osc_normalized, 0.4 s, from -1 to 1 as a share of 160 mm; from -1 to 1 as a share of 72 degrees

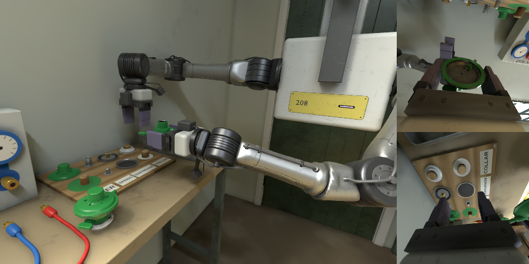R 412 -510 148, 0 0 -100, -5 100 0, 58. L 457 -355 140, 5 -100 0, 100 5 0, 78. Base. Camera 842 -6 294, -82 -51 -27, -53 84 4

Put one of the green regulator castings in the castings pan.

[0.123, 0.422, 0.338, 0.000, 0.000, 0.000, -0.23, 0.000, 0.000, 0.000, 0.000, 0.000, 0.000, -0.45, 0.000, 0.000, 0.000]
